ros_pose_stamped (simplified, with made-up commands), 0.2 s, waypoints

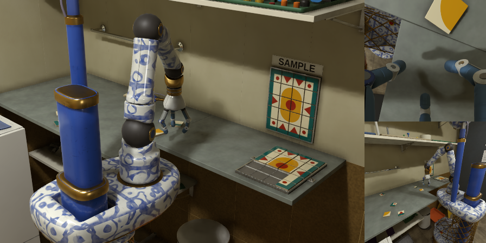R 364 160 58, 1 1 -100, 100 -9 1, 68, tips 0 -42 147, 36 21 147, -36 21 146. Base. Camera -816 -1154 838, 63 67 -39, 73 -68 1
pose: {position: {x: 0.3639, y: 0.1601, z: 0.0577}, orientation: {x: 0.739, y: 0.674, z: 0.006, w: 0.001}}
gripper: {position: 0.0676}
thumb: {thumb_x: 0.0000, thumb_y: -0.0419, thumb_z: 0.1466}
index: {index_x: 0.0362, index_y: 0.0208, index_z: 0.1466}
middle: {middle_x: -0.0363, middle_y: 0.0207, middle_z: 0.1465}
base: {forward: 0.0000, left: 0.0000, turn_left: 0.000}

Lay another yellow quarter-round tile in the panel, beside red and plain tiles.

pose: {position: {x: 0.3547, y: 0.2494, z: 0.0524}, orientation: {x: 0.748, y: 0.663, z: -0.003, w: 0.002}}
gripper: {position: 0.0680}
thumb: {thumb_x: 0.0000, thumb_y: -0.0415, thumb_z: 0.1466}
index: {index_x: 0.0364, index_y: 0.0211, index_z: 0.1466}
middle: {middle_x: -0.0361, middle_y: 0.0203, middle_z: 0.1465}
